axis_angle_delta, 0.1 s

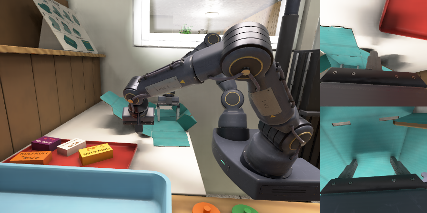R 391 -204 17, 0 31 -95, -100 -1 0, 90. L 521 43 47, 1 -57 -82, 100 2 0, 0. Base. Camera 462 725 323, -3 -97 -25, -100 2 3

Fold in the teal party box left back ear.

right position: 0.0 0.1 -0.9; rotation: 0.99 -0.03 0.10 0.2
left position: 0.3 0.0 -0.1; rotation: 0.18 -0.78 0.60 0.3; gripper: 0.0
base: 0.0 0.0 0.0
